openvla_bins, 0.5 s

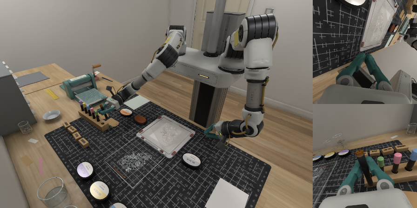R -281 41 847, -62 57 -54, -78 -36 52, 2. L 233 131 741, -56 27 78, -50 -87 -5, 0. Camera 618, 0 -83 -56

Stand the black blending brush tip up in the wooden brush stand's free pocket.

120 137 120 109 120 141 7 128 128 128 128 128 128 0
